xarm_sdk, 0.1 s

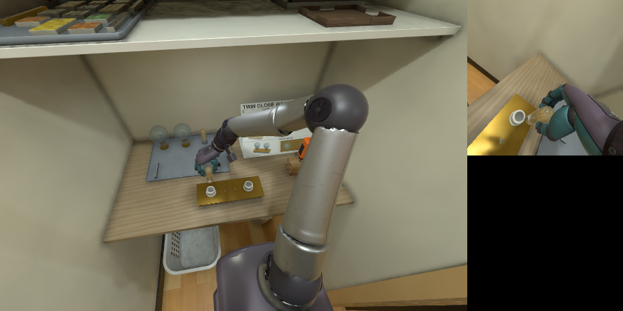R 469 182 1008, 1 0 -100, -8 100 0, 24, tips 15 25 124, 24 64 126, 6 63 125, -10 43 56, -22 42 51. Base. Camera 19 142 1612, 65 -10 -75, -15 -99 0
arm.set_servo_cartesian([469.4, 181.7, 1007.5, -179.9, 0.5, -175.6])
arm.set_gripper_position(211)
arm.move_thumb(14.6, 24.6, 124.4)
arm.move_index(23.6, 64.3, 125.8)
arm.move_middle(5.8, 62.7, 125.1)
arm.move_ring(-10.1, 43.4, 55.7)
arm.move_little(-21.8, 41.7, 51.1)
base.move(0.0, 0.0, 0.0)

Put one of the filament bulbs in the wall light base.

arm.set_servo_cartesian([445.6, 186.2, 993.8, -180.0, 0.0, -166.6])
arm.set_gripper_position(83)
arm.move_thumb(16.8, 43.5, 119.4)
arm.move_index(21.8, 52.4, 122.0)
arm.move_middle(5.7, 55.8, 122.6)
arm.move_ring(-10.2, 43.7, 55.5)
arm.move_little(-21.1, 40.8, 52.0)
base.move(0.0, -0.1, 0.0)
